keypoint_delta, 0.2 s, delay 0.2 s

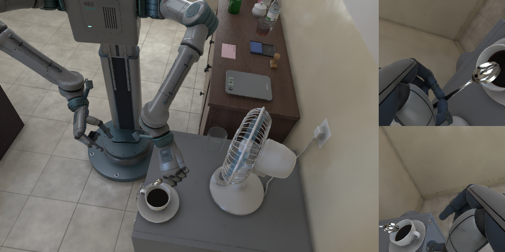R -204 728 499, 78 57 -25, -35 6 -94, 20, tips 14 21 122, 15 75 123, 6 36 87, -9 32 78, -18 32 70. L 47 764 405, 49 87 5, -8 -2 100, 0, tips 18 -38 104, 20 -52 103, 7 -32 73, -8 -29 66, -17 -31 58. Camera 922, 8 77 63, 99 -11 0

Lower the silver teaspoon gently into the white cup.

R500500500500500500500500500t500500500i500501500m500500499r500500500l500500500 L493503480510493503511493503t500496496i500503498m500500500r500500499l501500501
